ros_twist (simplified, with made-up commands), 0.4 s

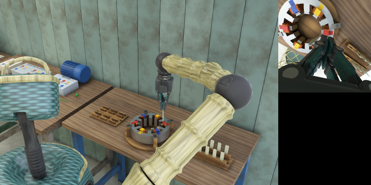R 749 -269 198, -1 -1 -100, -3 -100 1, 1. Camera -533 -434 1007, 85 19 -50, 21 -98 -1

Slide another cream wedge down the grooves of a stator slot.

twist: {linear: {x: 0.012, y: 0.016, z: -0.063}, angular: {x: -0.01, y: 0.00, z: -0.17}}
gripper: {position: 0.000}
